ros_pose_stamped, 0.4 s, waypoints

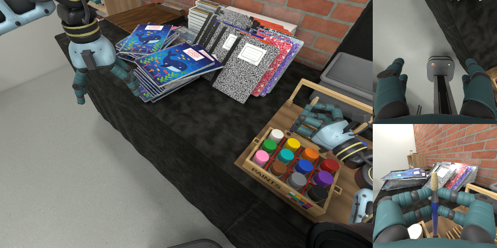R 402 -420 167, 99 10 0, 10 -99 -1, 7, tips 19 -12 109, 19 11 108, -19 11 108, -19 -11 108. L 503 97 237, 0 0 -100, 0 -100 0, 112, tips 19 66 131, 19 -66 131, -19 -66 131, -19 66 131. Base. Camera 127 -17 528, 62 -13 -78, -21 -98 0
right_pose: {position: {x: 0.4018, y: -0.4199, z: 0.1672}, orientation: {x: -0.705, y: -0.034, z: -0.707, w: 0.040}}
right_gripper: {position: 0.0070}
right_thumb: {thumb_x: 0.0187, thumb_y: -0.0118, thumb_z: 0.1085}
right_index: {index_x: 0.0186, index_y: 0.0115, index_z: 0.1082}
right_middle: {middle_x: -0.0186, middle_y: 0.0113, middle_z: 0.1079}
right_ring: {ring_x: -0.0186, ring_y: -0.0113, ring_z: 0.1080}
left_pose: {position: {x: 0.5032, y: 0.0966, z: 0.2374}, orientation: {x: -1.000, y: 0.000, z: 0.001, w: 0.000}}
left_gripper: {position: 0.1117}
left_thumb: {thumb_x: 0.0186, thumb_y: 0.0661, thumb_z: 0.1310}
left_index: {index_x: 0.0186, index_y: -0.0661, index_z: 0.1310}
left_middle: {middle_x: -0.0186, middle_y: -0.0661, middle_z: 0.1310}
left_ring: {ring_x: -0.0186, ring_y: 0.0661, ring_z: 0.1310}
base: {forward: 0.0000, left: 0.0000, turn_left: 0.000}

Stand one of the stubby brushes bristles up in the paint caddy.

right_pose: {position: {x: 0.4019, y: -0.4195, z: 0.1612}, orientation: {x: -0.705, y: -0.034, z: -0.707, w: 0.040}}
right_gripper: {position: 0.0000}
right_thumb: {thumb_x: 0.0187, thumb_y: -0.0082, thumb_z: 0.1062}
right_index: {index_x: 0.0186, index_y: 0.0062, index_z: 0.1046}
right_middle: {middle_x: -0.0186, middle_y: 0.0045, middle_z: 0.1032}
right_ring: {ring_x: -0.0186, ring_y: -0.0055, ring_z: 0.1042}
left_pose: {position: {x: 0.5032, y: 0.0968, z: 0.2365}, orientation: {x: -1.000, y: 0.000, z: 0.000, w: 0.000}}
base: {forward: 0.0000, left: -0.0001, turn_left: 0.001}
